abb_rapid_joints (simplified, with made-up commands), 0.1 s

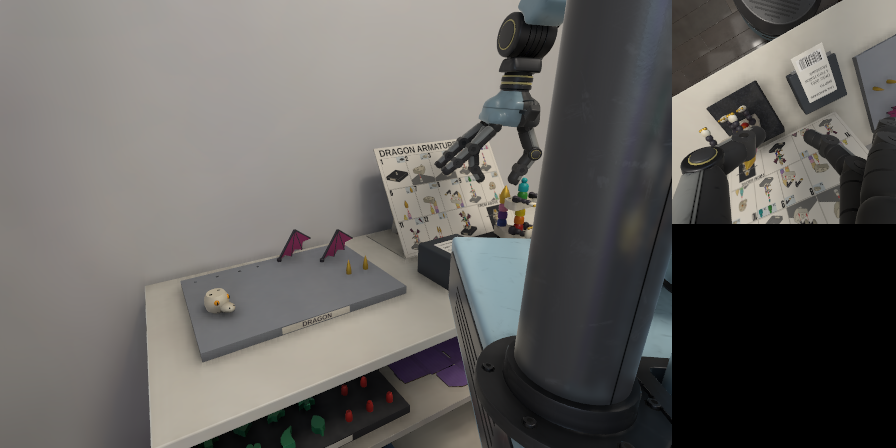R joints 22 25 33 115 -12 44 -80, 630 80 224, 0 9 -100, -12 99 9, 51, tips 0 -37 176, 30 121 160, 0 37 178, -30 123 158. Torso joints 516. Camera -233 291 409, 93 17 -34, 17 -98 -4
MoveAbsJ [21.6,24.8,33.0,114.8,-11.7,44.0,-79.8], v10, fine, tool0;
g_MoveTo 51.1;
Set_thumb [0.0,-37.4,176.0];
Set_index [30.3,121.4,159.9];
Set_middle [0.0,37.1,178.3];
Set_ring [-30.3,123.3,157.9];
Set_torso [516.0];

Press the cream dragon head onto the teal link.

MoveAbsJ [19.6,24.0,36.3,118.2,-12.8,42.8,-80.0], v400, fine, tool0;
g_MoveTo 57.3;
Set_thumb [0.0,-41.2,176.0];
Set_index [30.3,125.1,156.5];
Set_middle [0.0,39.9,178.5];
Set_ring [-30.3,124.2,157.1];
Set_torso [514.8];
